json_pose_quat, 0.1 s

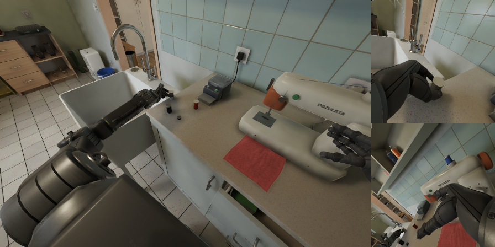R 444 -110 254, 17 97 -15, 98 -17 3, 81, tips 13 -10 103, 18 89 104, 3 90 105, -11 90 102, -24 88 86. L 602 497 37, 76 -37 -54, -44 -90 0, 13, tips 13 -21 105, 13 -56 105, 6 -37 60, -9 -34 54, -18 -33 48. Camera 117 47 499, 55 39 -74, 58 -81 0
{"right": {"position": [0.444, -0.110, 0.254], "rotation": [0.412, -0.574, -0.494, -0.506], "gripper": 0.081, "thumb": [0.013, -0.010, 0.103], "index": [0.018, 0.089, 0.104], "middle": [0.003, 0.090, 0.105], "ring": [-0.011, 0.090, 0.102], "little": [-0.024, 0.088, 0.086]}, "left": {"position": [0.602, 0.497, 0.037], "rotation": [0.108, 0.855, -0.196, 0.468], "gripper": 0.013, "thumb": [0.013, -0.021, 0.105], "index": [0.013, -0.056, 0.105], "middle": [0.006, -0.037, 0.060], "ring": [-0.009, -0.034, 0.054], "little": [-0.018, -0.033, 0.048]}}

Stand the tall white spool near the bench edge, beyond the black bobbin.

{"right": {"position": [0.443, -0.110, 0.254]}, "left": {"position": [0.596, 0.483, 0.061], "rotation": [0.116, 0.852, -0.209, 0.466], "gripper": 0.000, "thumb": [0.014, -0.035, 0.101], "index": [0.015, -0.042, 0.101], "middle": [0.006, -0.037, 0.058], "ring": [-0.009, -0.034, 0.052], "little": [-0.017, -0.033, 0.047]}}
